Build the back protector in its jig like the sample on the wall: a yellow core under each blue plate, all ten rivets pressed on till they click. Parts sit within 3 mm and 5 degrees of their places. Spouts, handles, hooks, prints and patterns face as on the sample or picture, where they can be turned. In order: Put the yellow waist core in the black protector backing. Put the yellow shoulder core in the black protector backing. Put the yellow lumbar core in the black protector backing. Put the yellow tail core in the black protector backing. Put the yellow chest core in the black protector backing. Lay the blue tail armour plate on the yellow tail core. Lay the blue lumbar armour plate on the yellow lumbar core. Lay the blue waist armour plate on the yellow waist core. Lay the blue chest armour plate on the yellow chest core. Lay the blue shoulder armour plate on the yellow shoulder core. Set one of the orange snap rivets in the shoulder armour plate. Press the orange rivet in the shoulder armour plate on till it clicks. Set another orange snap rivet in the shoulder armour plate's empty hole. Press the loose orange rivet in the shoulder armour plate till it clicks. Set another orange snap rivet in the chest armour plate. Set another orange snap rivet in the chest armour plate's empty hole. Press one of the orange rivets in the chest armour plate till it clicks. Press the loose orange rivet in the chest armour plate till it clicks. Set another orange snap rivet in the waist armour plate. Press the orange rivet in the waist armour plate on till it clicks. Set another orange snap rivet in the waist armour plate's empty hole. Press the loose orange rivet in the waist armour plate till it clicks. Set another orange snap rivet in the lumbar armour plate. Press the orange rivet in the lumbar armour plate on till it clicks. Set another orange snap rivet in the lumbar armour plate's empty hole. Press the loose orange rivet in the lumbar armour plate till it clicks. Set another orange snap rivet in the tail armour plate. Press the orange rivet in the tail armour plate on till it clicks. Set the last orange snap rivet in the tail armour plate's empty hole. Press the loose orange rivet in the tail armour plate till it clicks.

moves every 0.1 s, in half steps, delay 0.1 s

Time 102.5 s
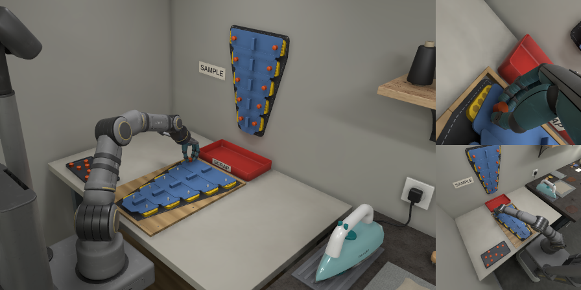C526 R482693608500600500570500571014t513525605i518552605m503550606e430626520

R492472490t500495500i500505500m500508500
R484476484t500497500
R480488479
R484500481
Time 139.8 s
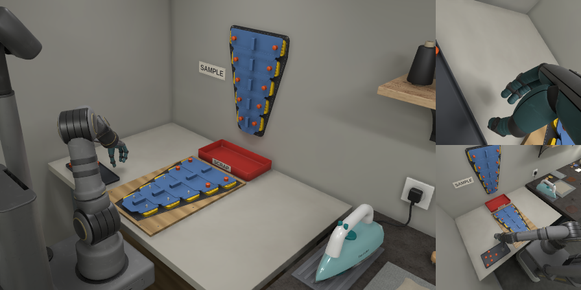C526 R411687586500600499545501589032t513517605i518562606m503562605e415608490

R359514497500552500500
R393530496502538501500
R437534497501524503500
hold
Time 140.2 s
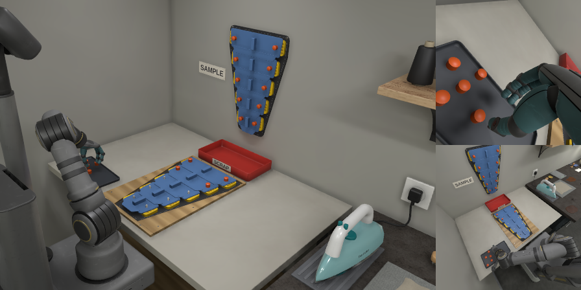C526 R388690586501600500568500573032t513517605i518562606m503562605e399616495

hold
R500502500500500500500
hold
hold
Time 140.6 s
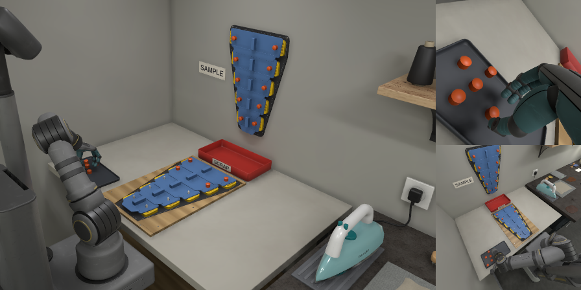C526 R386692586500600500570500571032t513517605i518562606m503562605e395618496

R504516498t500504500i500496500m500496500
R503530495t500505500i500494500m500495500
R503534495t500505500i500494500m500495500
R502522497t500505500i500494500m500495500
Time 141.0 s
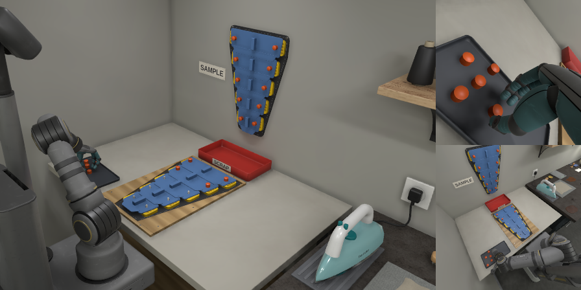C526 R386695586500600500570500571025t513521605i518557606m504558605e395618496

R503510499t500505500i500494500m500495500
Rt500504500i500494500m500495500
Rt500505500i500494500m500494500
Rt500500499i500498500m500494500
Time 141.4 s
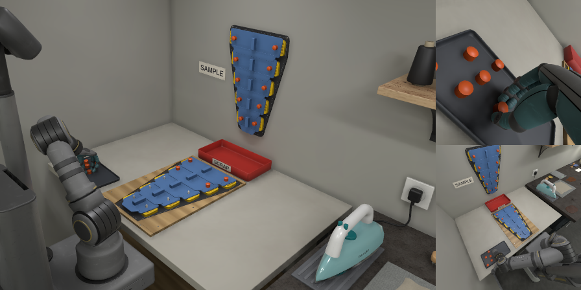C526 R386697585500600500570500571014t513525605i518551606m504552606e394619497

R503496499i500499499m500494499
R503490499t500503499i500496498m500499499
R503472499t501509498i500494498m500500499
R513454498t501510498i500494499
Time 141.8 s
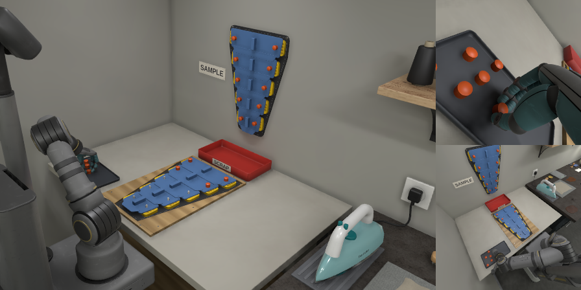C526 R386697585500600500570500571012t513524604i518549605m503549605e394619497

R548438494m500499499
R592436487m500498499
R632452482
R658472478i499493498
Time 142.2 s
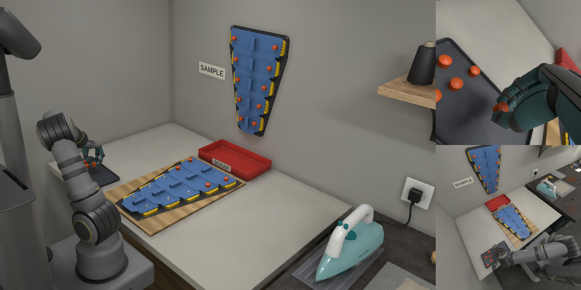C526 R394687584500600500570500571011t513526604i518549606m503550605e399615494

R669490475t501509498m500497499
R674498474t501510498i499493497
R674500474
R673500473
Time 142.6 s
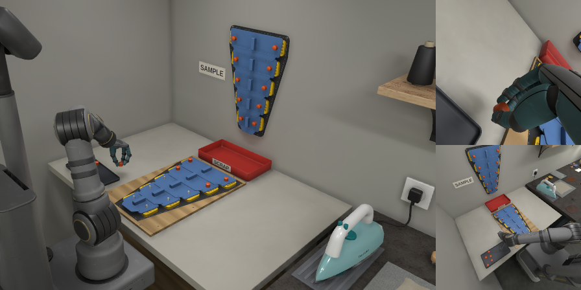C526 R422685580500600500570500571010t513526605i518549606m503549605e413608488

R672500475500500500500
R664500475
R639506478
R605510484
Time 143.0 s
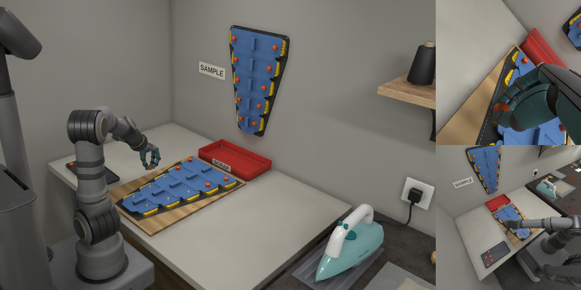C526 R449685576500600500570501571010t513526605i518549605m503549605e423606484

R564510490
hold
hold
hold
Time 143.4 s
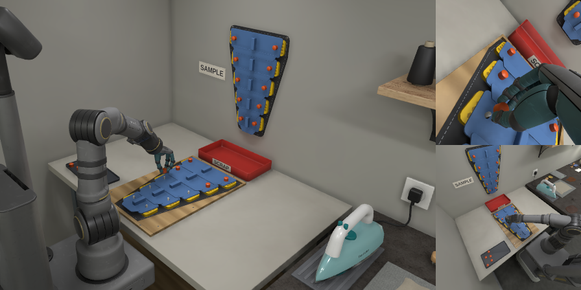C526 R460687574500600500570500571010t513526605i518549605m503549605e425606485

hold
hold
hold
R499500502
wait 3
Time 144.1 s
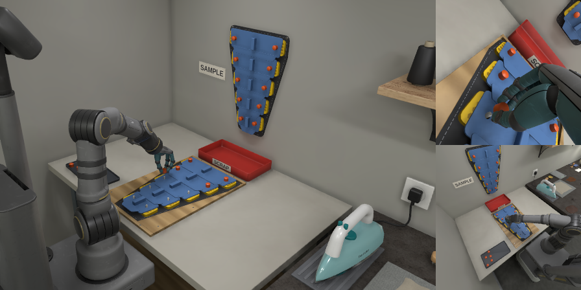C526 R460687574500600500570500571010t513526605i518549605m503549605e425606485

R503498499
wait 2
R503512499
R501524498
R501532498
R501528498
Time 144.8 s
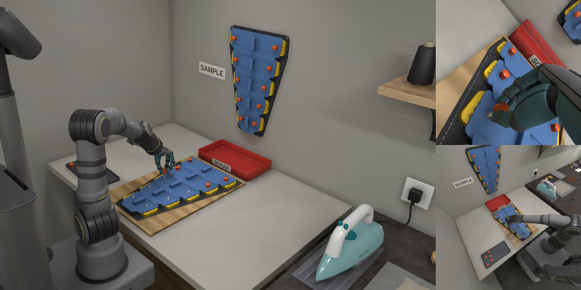C526 R460688574500600500570500571010t513526605i518549605m503549605e424606486

R503518499
R503512499
hold
hold
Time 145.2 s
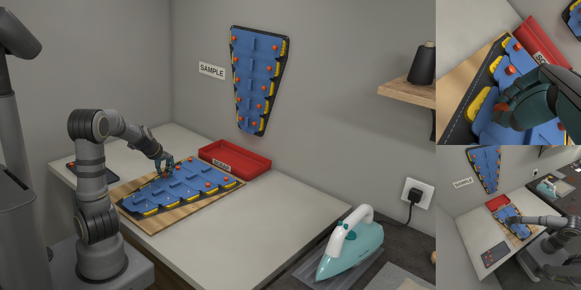C526 R460692574500600500570500571010t513526605i518549605m503549605e423607488

hold
hold
R500504500t500505499i500497499m500499500
R500506500t500499500i500499500m500499500e490502505
Ri500501500m500501500
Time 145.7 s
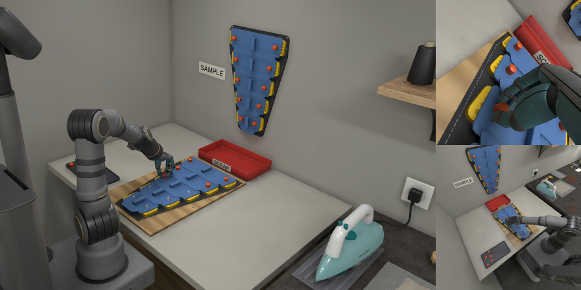C526 R460693574500600500570500571010t513526605i518549606m503549605e423607488

R503498499t500499500i500502500m500502500
R503486499t500498500i500502500m500503500
R499474497t500497500i500503500m500503500
R492472490t500494500i500507500m500507500
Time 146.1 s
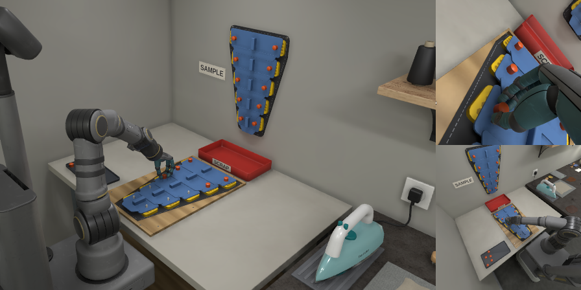C526 R460693574500600500570500571014t512524605i518551606m503551605e422607489

R484476484t500497500
R484490481
R487502483
R492512490
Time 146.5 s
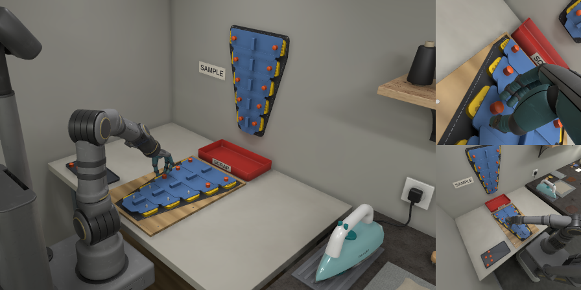C526 R458689572500600500570500571025t512520605i518558606m503558605e425606484

R497518493
R499524497
R499534497m501500500
R499534497
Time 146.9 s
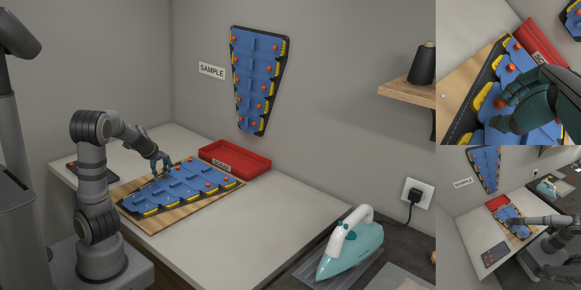C526 R457690571500600501570499571025t512520605i518558605m503558605e426606483

Rm501501501
R499532495
Ri500502501m500503502
hold
